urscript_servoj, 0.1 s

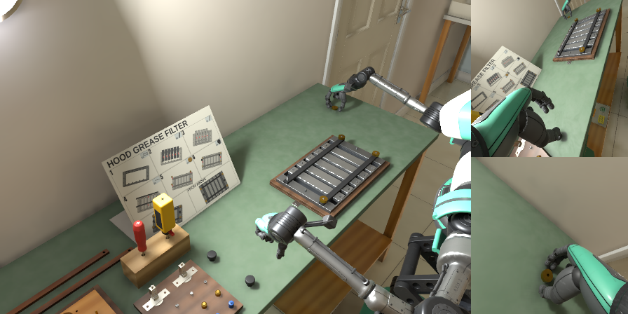R joints 59 55 -23 59 53 -65 1, 629 -564 15, 0 -1 -100, 97 -24 0, 39, tips 15 20 125, 24 74 126, 6 74 125, -10 41 66, -21 39 60. L joints 85 88 -59 98 116 -77 -41, 470 402 154, 0 1 -100, -63 78 1, 37, tips 15 -21 125, 24 -73 125, 7 -73 125, -10 -40 66, -21 -40 59. Torso joints 194. Base. Camera 227 1054 991, 39 -68 -62, -87 -50 1
servoj([1.0314, 0.9566, -0.4077, 1.0289, 0.9286, -1.1317, 0.0116]) # right
rq_move(152) # right
set_thumb([0.015, 0.020, 0.125]) # right
set_index([0.024, 0.074, 0.126]) # right
set_middle([0.006, 0.074, 0.125]) # right
set_ring([-0.010, 0.041, 0.066]) # right
set_little([-0.021, 0.039, 0.060]) # right
servoj([1.4856, 1.5426, -1.0308, 1.7019, 2.0174, -1.3517, -0.7237]) # left
rq_move(157) # left
set_thumb([0.015, -0.021, 0.125]) # left
set_index([0.024, -0.073, 0.125]) # left
set_middle([0.007, -0.073, 0.125]) # left
set_ring([-0.010, -0.040, 0.066]) # left
set_little([-0.021, -0.040, 0.059]) # left
set_torso([0.194])
set_base([0.000, 0.000, 0.0000])

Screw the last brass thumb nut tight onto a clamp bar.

servoj([1.0306, 0.9563, -0.4077, 1.0277, 0.9283, -1.1293, 0.0111]) # right
rq_move(157) # right
set_thumb([0.015, 0.022, 0.124]) # right
set_index([0.024, 0.072, 0.126]) # right
set_middle([0.006, 0.072, 0.125]) # right
set_little([-0.021, 0.039, 0.059]) # right
servoj([1.4862, 1.5412, -1.0304, 1.7011, 2.0164, -1.3525, -0.7229]) # left
set_base([0.000, 0.000, 0.0002])
